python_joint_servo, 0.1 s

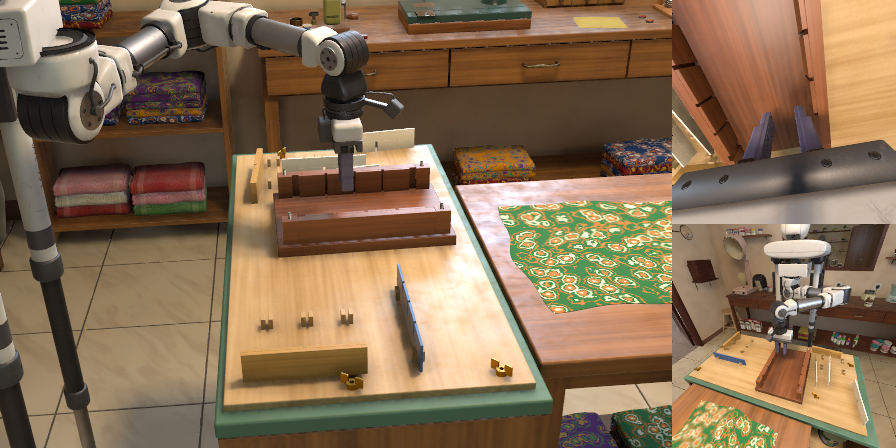R joints -67 97 88 115 83 89 -49, 681 71 119, 0 0 -100, 2 -100 0, 28. Torso joints 600. Base. Camera 572 -1279 743, 6 88 -46, 100 -8 -2
arm.servo_j([-1.163, 1.696, 1.540, 2.001, 1.447, 1.549, -0.860])
arm.gripper.move(0.028)
torso.move(0.600)
base.move(0.000, 0.000, 0.000)

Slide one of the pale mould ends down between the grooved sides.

arm.servo_j([-1.035, 1.695, 1.537, 2.068, 1.444, 1.540, -1.054])
torso.move(0.603)
